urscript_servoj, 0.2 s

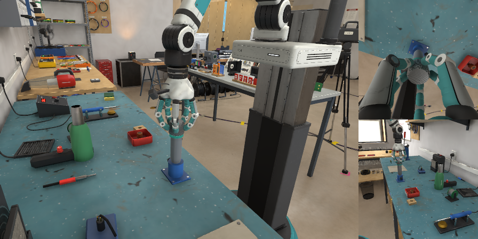R joints -17 45 100 0 35 139, 579 160 189, 0 0 -100, -53 -85 0, 44, tips 0 -30 147, 27 -14 146, 21 22 147, -13 27 147, -28 -9 146. Torso joints 923. Camera 878 736 468, -44 -82 -37, -89 46 2
servoj([-0.2978, 0.7868, 1.7464, -0.0013, 0.6076, 2.4238])
rq_move(183)
set_thumb([0.000, -0.030, 0.147])
set_index([0.027, -0.014, 0.146])
set_middle([0.021, 0.022, 0.147])
set_ring([-0.013, 0.027, 0.147])
set_little([-0.028, -0.009, 0.146])
set_torso([0.923])

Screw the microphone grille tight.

servoj([-0.2970, 0.7830, 1.7482, -0.0015, 0.6090, 2.4438])
rq_move(182)
set_thumb([0.000, -0.030, 0.146])
set_index([0.028, -0.013, 0.146])
set_middle([0.021, 0.023, 0.147])
set_ring([-0.014, 0.028, 0.147])
set_little([-0.029, -0.009, 0.146])
